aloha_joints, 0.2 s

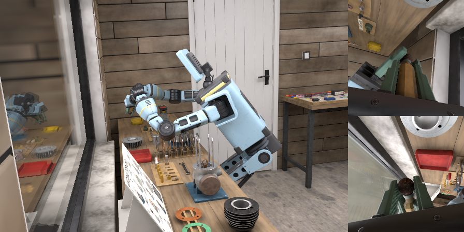R joints 123 1 -61 48 98 -69 -69, 682 100 226, 13 75 -65, -90 -19 -39, 27. L joints 103 23 -30 88 70 -86 -12, 668 116 250, 44 -64 -63, 82 57 1, 25. Torso joints 262. Base. Camera 51 2115 672, 16 -96 -23, -99 -15 -6
[1.802, 0.410, -0.517, 1.538, 1.222, -1.504, -0.207, 0.23, 2.155, 0.025, -1.069, 0.845, 1.717, -1.208, -1.208, 0.25, 0.262, 0.000, 0.000, 0.000]

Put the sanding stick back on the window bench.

[1.800, 0.407, -0.518, 1.532, 1.223, -1.503, -0.210, 0.00, 2.156, 0.023, -1.068, 0.838, 1.717, -1.208, -1.212, 0.01, 0.261, 0.000, 0.000, 0.000]
